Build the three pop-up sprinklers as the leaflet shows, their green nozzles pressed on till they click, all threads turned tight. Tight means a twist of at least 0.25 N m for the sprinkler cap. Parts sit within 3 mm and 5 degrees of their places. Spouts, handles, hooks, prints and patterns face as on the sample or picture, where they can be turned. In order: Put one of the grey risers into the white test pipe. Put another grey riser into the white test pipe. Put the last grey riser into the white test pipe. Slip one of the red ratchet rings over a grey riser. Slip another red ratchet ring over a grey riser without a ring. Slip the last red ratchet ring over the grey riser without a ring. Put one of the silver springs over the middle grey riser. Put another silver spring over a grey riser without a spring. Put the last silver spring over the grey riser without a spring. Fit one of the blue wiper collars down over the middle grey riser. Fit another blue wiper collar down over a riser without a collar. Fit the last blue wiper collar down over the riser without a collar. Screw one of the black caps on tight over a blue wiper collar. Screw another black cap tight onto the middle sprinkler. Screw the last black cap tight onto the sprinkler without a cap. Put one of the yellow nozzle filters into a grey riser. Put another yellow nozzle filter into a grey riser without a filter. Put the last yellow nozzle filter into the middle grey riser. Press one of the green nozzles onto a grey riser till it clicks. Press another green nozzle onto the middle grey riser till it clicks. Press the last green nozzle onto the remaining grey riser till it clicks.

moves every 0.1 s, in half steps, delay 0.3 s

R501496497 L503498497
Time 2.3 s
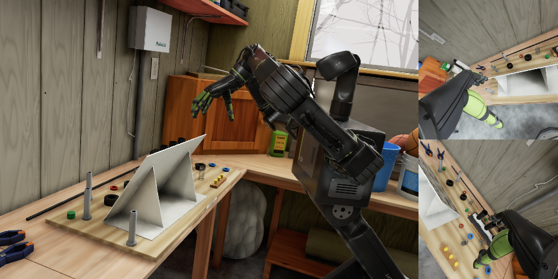C514 R516559620499600500400499498096t515488623i521606624m504606625r487607622l472604602e588562647 L508545512501600500600499503096t515512623i521394624m504394625r487393622l472396602e543512438

hold
Li501500500r500511501l500502501
L502498499i502500500m501500500r500542494l502524507
Li502500500m502500500r502563467l506554496
Lr503551448l507561468
Lr502523457l505538455
Ll501510466
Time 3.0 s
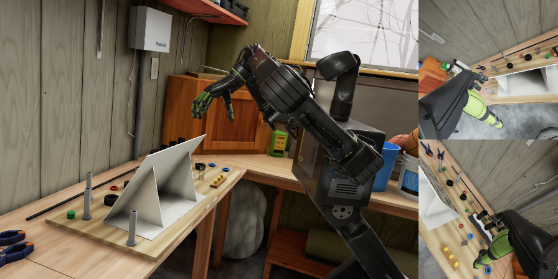C514 R516559620500600500400500498096t515488623i521606624m504606625r487607622l472604602e588562647 L508545512501600500600499503096t515512623i522395624m505394625r487423620l473411608e543512438

Ll500499484
Lt500499500i501501500m500501500r500499495
L491492489t500488501i501515501m500512500l501500496
L474482474i500515501
L451484456t500486501i500513500m500512500
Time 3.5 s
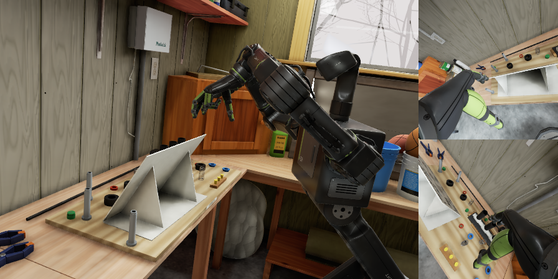C514 R516559620500600500400500498096t515488623i521606624m504606625r487607622l472604602e588562647 L508545512501600500600499503096t515512623i523395624m506394625r490461570l478461562e543512438

L432492442t500488500i500512500m500512500
L420506436t500487500i500512500m500512500
L420518436t500488500i500512500m500512500
L423532437t500488500i500512500m500512500e496530471
R504498498 L428542439t500490500i500505500m500512500
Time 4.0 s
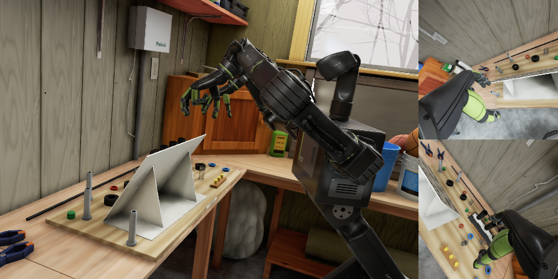C514 R516559620500600500400500498096t515488623i521606624m504606625r487607622l472604602e588562647 L495543502501600500600499503065t515494624i524416625m506412625r490460566l479461559e543515433

R504498498 L434552443t500492500i500505500m500505500
L439562448t500498500i500502500m500504500
L444572455t500501500i500501500m500501500
L450580460t501491498i499506499m500507498r500500498l500500499
L459588465t500498500i500501500m500501500r501500500l500500501e495546483
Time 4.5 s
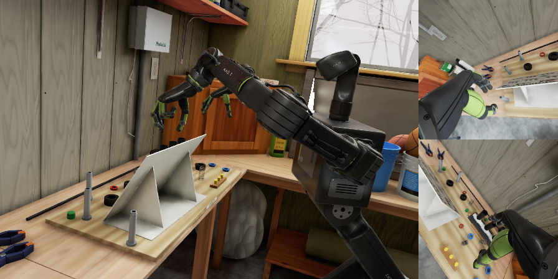C514 R516559620499600500400499498096t515488623i521606624m504606625r487607622l472604602e588562647 L475554487502600500600498502035t515478624i524429625m506427625r490460566l479461559e541524426

L467592468t500489498i499505499m500505499r500500499l500500499e496544485
L475594476t499503501i500497501m501498501r500500501l500500501e493546490
L479598481i500497500e494548492
L485602485e495548493
L489602489e496548495
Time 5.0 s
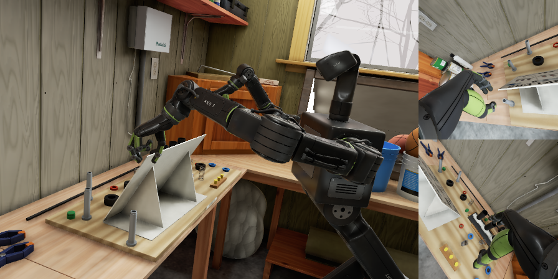C514 R516559620500600500400500498096t515488623i521606624m504606625r487607622l472604602e588562647 L463578477502600500600498502023t515471623i523433625m506433625r490460565l479461559e539537422

L495592493e496542500
L498572496
L501546497
L502516499
hold
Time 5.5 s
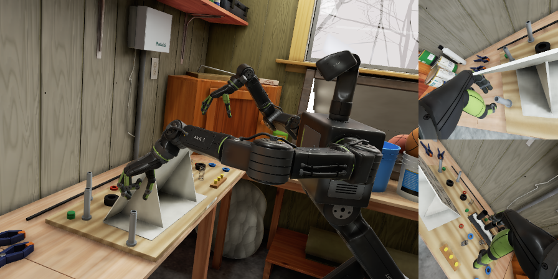C514 R515559620500600500400500498096t515488623i521606624m504606625r487607622l472604602e588562647 L459605475502600500600498503032t515476625i523429625m507430625r490460566l479461560e537549420

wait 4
L503496497
hold
L503496497
hold
hold
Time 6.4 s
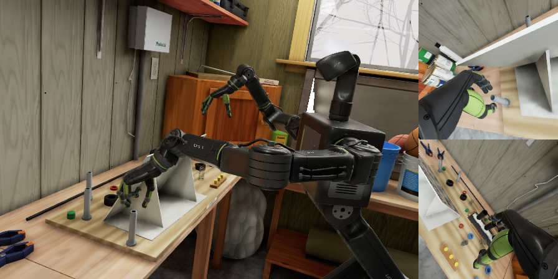C514 R516559620500600500400500498096t515488623i521606624m504606625r487607622l472604602e588562647 L459609475501600500600499503032t515476625i523429625m507430625r490460566l479461560e537552420

L498500494
L495504493501500502500
L496508495
L498512496
L501518497
L504524498
L502522499
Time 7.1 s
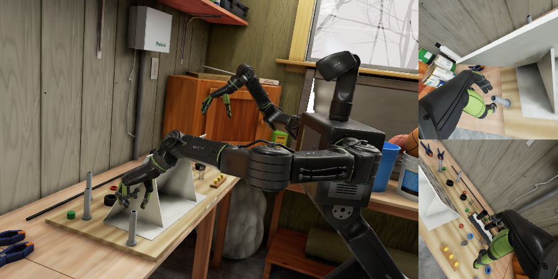C514 R516559620500600500400500498096t515488623i521606624m504606625r487607622l472604602e588562647 L458610474500600500600500503032t515476625i523429625m507430625r490460566l479461560e537553420

L502516499
L504508498
hold
L501498497
Lt500493500i500505500m500506500
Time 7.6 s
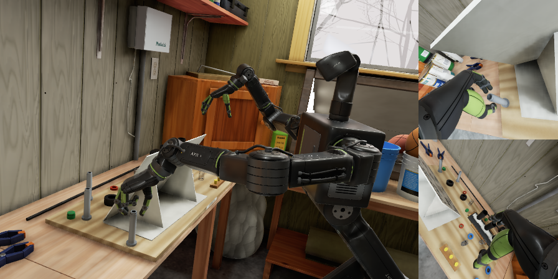C514 R516559620500600500400500498096t515488623i521606624m504606625r487607622l472604602e588562647 L458615474501600500600499503032t515476625i523429625m507430625r490460566l479461560e537556420

Lt500488500i500511500m500512500
Lt500494500i500511500m500508500
Lt500495500i500505500m500506500
Lt500498499i500499500m499502499
Lt501492498i500500499m499503499r500500499l500500499
